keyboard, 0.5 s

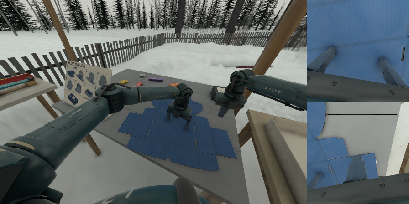R 357 380 387, 0 100 0, 97 0 -24, 0. L 135 447 391, 1 100 1, 81 0 -58, 100. Base. Head 14 37. Camera 462, 0 61 79, 100 0 0

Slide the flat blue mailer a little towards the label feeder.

L> d14 s2
